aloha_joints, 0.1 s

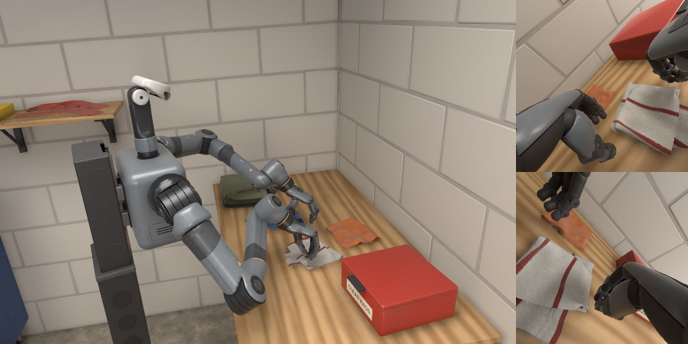R joints 18 40 -47 123 -4 -101 72, 497 -180 60, 2 -19 -98, 93 -36 9, 0, tips 17 43 123, 24 54 125, 6 52 125, -13 52 121. L joints 71 49 -84 109 46 -50 58, 579 -16 97, 0 -1 -100, -83 55 -1, 47, tips 17 -15 124, 26 -78 125, 6 -78 124, -15 -78 121. Torso joints 639. Base. Camera -120 -1192 844, 38 85 -37, 90 -43 -6
[1.245, 0.848, -1.466, 1.896, 0.804, -0.866, 1.007, 0.49, 0.017, -0.015, 0.124, 0.026, -0.078, 0.125, 0.006, -0.078, 0.124, -0.015, -0.078, 0.121, 0.308, 0.690, -0.827, 2.148, -0.067, -1.761, 1.260, 0.00, 0.017, 0.043, 0.123, 0.024, 0.054, 0.125, 0.006, 0.052, 0.125, -0.013, 0.052, 0.121, 0.639, 0.000, 0.000, 0.000]

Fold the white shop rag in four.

[1.238, 0.870, -1.480, 1.912, 0.848, -0.779, 0.883, 0.45, 0.017, -0.018, 0.124, 0.027, -0.076, 0.125, 0.006, -0.078, 0.124, -0.016, -0.077, 0.121, 0.283, 0.728, -0.803, 2.183, -0.025, -1.702, 1.228, 0.33, 0.017, 0.020, 0.124, 0.026, 0.074, 0.125, 0.006, 0.074, 0.125, -0.015, 0.072, 0.122, 0.639, 0.000, 0.000, 0.000]
